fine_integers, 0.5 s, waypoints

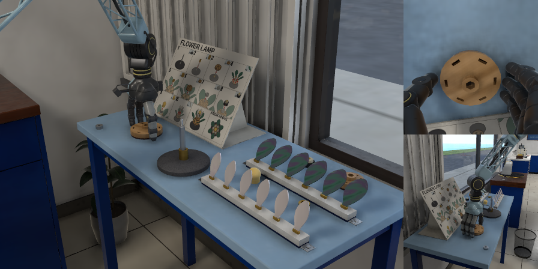R 670 279 25, -1 -1 -100, 0 100 -1, 120, tips 0 -73 176, 30 71 178, 0 70 178, -30 71 178. Base. Camera 286 -1178 640, 34 85 -40, 92 -38 -3
66995,27874,2479,48,-31356,80,12015,0,-7309,17644,3034,7089,17831,0,7036,17814,-3034,7110,17817,0,0,0

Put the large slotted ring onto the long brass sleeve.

66976,27823,2520,57,-31376,79,10994,0,-6781,17576,3034,6710,17833,0,6489,17815,-3034,6553,17817,0,-1,0
